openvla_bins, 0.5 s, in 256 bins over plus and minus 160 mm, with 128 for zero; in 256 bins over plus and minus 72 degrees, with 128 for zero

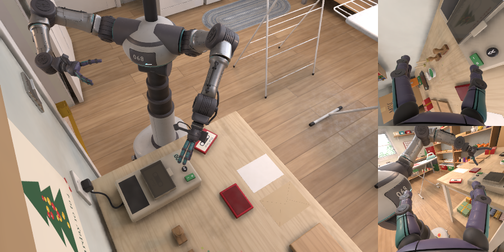R -334 -194 895, 99 16 -2, -16 87 -46, 83, tips 0 -50 96, 8 49 97, -8 49 97. L -9 101 768, -33 94 4, 20 3 98, 83, tips 0 50 96, 8 -49 97, -8 -49 97. Camera 1707, 1 -58 -81

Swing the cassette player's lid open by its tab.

128 128 128 128 128 128 255 128 128 128 128 128 128 128 128 128 116 114 136 139 110 157 255 128 128 128 128 128 128 128 128 128
